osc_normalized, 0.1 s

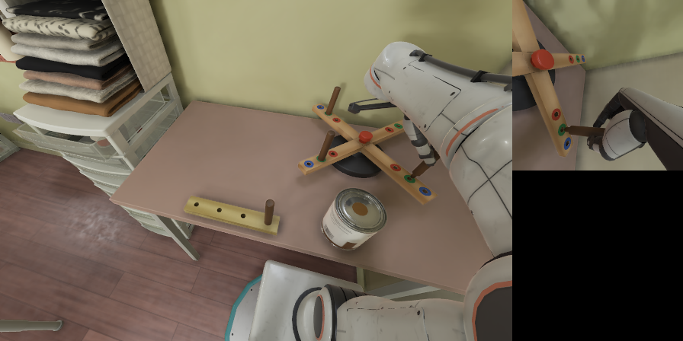R 474 -191 186, -35 -54 -76, 81 -59 5, 6, tips 22 48 177, 22 87 178, 9 64 89, -15 61 79, -31 59 72. Camera 14 175 558, 61 16 -78, 25 -97 0

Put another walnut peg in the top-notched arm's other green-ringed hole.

[0.002, 0.005, -0.002, 0.000, 0.000, 0.000, 1.00, 0.000, 0.000, 0.000, 0.000, 0.000, 0.000, 0.000, 0.000, 0.000, 0.000, 0.000, 0.000, 0.000, 0.000, 0.000]
